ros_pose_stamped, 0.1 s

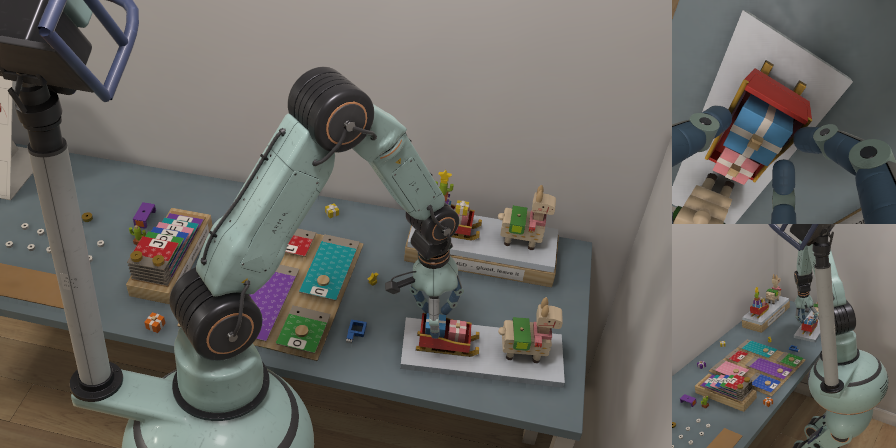R 265 -331 90, -2 -11 -99, 99 11 -3, 42, tips 0 -52 147, 15 9 146, -16 9 146. Base. Camera -800 -402 1354, 69 18 -70, 25 -97 -1
pose: {position: {x: 0.2651, y: -0.3309, z: 0.0898}, orientation: {x: 0.665, y: 0.745, z: -0.047, w: 0.031}}
gripper: {position: 0.0421}
thumb: {thumb_x: 0.0000, thumb_y: -0.0515, thumb_z: 0.1469}
index: {index_x: 0.0150, index_y: 0.0086, index_z: 0.1462}
middle: {middle_x: -0.0160, middle_y: 0.0090, middle_z: 0.1463}
base: {forward: 0.0000, left: 0.0000, turn_left: 0.000}

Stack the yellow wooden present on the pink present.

pose: {position: {x: 0.2651, y: -0.3308, z: 0.0895}, orientation: {x: 0.665, y: 0.745, z: -0.048, w: 0.031}}
gripper: {position: 0.0461}
thumb: {thumb_x: 0.0000, thumb_y: -0.0512, thumb_z: 0.1469}
index: {index_x: 0.0211, index_y: 0.0117, index_z: 0.1473}
middle: {middle_x: -0.0170, middle_y: 0.0094, middle_z: 0.1463}
base: {forward: 0.0000, left: 0.0001, turn_left: 0.000}
